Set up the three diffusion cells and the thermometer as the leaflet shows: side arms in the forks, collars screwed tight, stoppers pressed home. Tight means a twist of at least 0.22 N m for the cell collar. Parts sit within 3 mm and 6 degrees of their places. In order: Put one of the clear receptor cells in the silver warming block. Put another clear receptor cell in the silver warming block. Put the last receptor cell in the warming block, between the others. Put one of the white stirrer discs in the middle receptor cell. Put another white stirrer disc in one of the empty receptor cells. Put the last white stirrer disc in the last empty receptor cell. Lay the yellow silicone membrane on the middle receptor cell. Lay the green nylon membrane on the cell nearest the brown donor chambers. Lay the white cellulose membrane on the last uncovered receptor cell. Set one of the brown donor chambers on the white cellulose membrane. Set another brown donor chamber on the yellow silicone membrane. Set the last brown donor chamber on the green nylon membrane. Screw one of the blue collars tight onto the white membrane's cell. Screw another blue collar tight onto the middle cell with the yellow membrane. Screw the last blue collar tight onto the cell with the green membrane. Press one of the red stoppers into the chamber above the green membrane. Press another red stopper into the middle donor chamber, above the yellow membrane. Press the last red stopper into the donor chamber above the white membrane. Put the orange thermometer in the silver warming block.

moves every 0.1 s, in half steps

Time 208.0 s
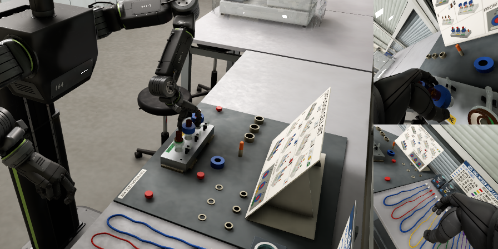C533 R431644400500600500599500484042t513512605i520566605m505567605r492533555l482533550e334612407 L505677523500600500416500446055t513494605i520427605m505427605r491466556l482467550e499583564

Lt500498500i500502500m500502500
Lt500495500i500505500m500505500
Lm500505500
Lt500495500i500505500m500505500
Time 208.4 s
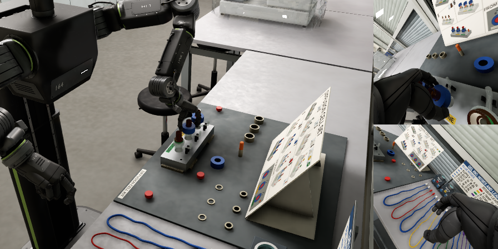C533 R431644399500600500599500484042t513512605i520566605m505567605r492533555l482533550e334612407 L505677523500600500416500445048t513491605i520431605m505431605r491466556l482467550e499583563

Lt500496500i500505500m500505500
Lt500496500i500505500m500505500
Lt500499500i500501500m500501500
Lt500490499i500504500m500504499r500500499l500500499
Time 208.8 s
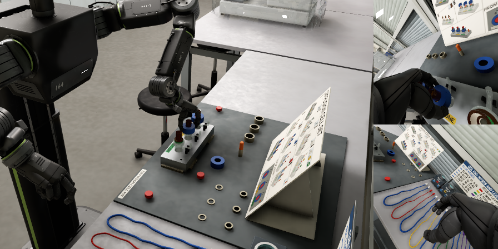C533 R431644399500600500599500484042t513512605i520566605m505567605r492533555l482533550e334612407 L505677523500600500416500446044t513490605i520434605m505434606r491466556l482467550e499583563

Lt501481497i499508499m500508498r500500497l501500498
Lt501476495i499511498m500511497
L499500502500502500500t501478495l501499498
L499500502500534500500t502477495i499513498m500513497r500500498l501500498
L499500502500574500500r500500498e495480538
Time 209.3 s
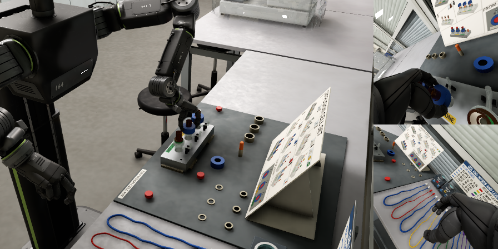C533 R431644399500600500599500484042t513512605i520566605m505567605r492533555l482533550e334612407 L505677523500600500415500448040t513487604i520434605m505434605r491466553l483467547e499582564

L499500504499612502500r500500498l500500498e489484577
L497502503499632502500r500500498l500500498e483508617
L495502502497642501500e473528654
L495502502498644499500r500500498l500500498e460544666
